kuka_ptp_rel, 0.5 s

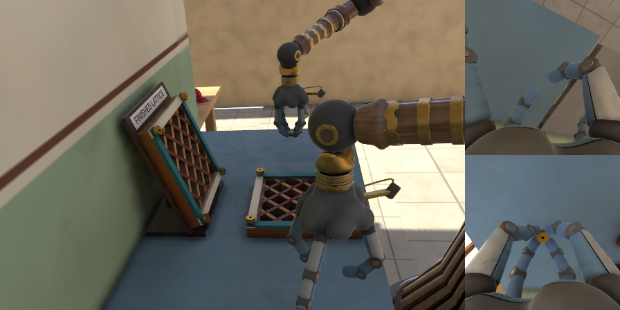R joints 64 69 -114 108 62 -75 12, 573 -308 88, 1 0 -100, 77 63 0, 20, tips 0 -19 178, 20 -1 179, 0 21 178, -20 -1 179. L joints 95 73 -106 111 69 -81 -4, 480 562 170, 0 0 -100, -91 41 0, 33, tips 0 26 163, 146 0 157, 0 -26 162, -146 0 158. Torso joints 510. Base. Camera 527 1216 713, 16 -89 -42, -99 -14 -9

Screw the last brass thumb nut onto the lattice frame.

R: PTP_REL {A1 -5.98, A2 6.66, A3 -6.07, A4 7.53, A5 1.06, A6 4.94, A7 -33.41}
R: GRIP(5.9)
L: GRIP(33.1)
